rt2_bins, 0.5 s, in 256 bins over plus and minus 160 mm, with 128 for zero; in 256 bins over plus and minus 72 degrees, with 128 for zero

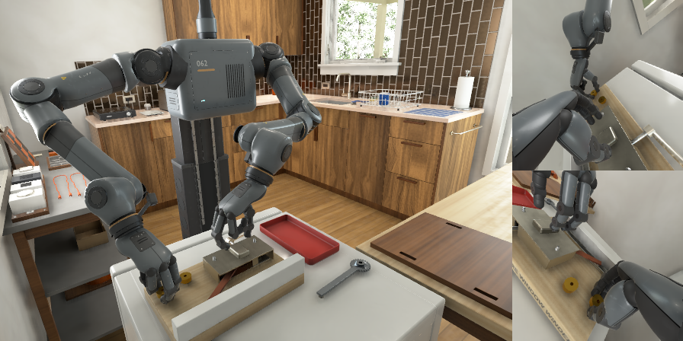R 505 -381 48, 2 1 -100, 96 29 2, 17, tips 17 29 123, 25 62 124, 6 63 124, -14 43 56. L 503 -203 104, 0 0 -100, -4 100 0, 47, tips 17 -15 124, 26 -79 125, 6 -79 124, -13 -40 67. Camera 1046 -506 482, -78 53 -33, 57 82 -4

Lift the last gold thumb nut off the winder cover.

0 128 128 128 128 128 129 246 126 113 133 129 136 130 128 136 131 128 128 128 130 129 123 128 128 128 128 128 128 128 128 128 128 128 128 128 128 128 128
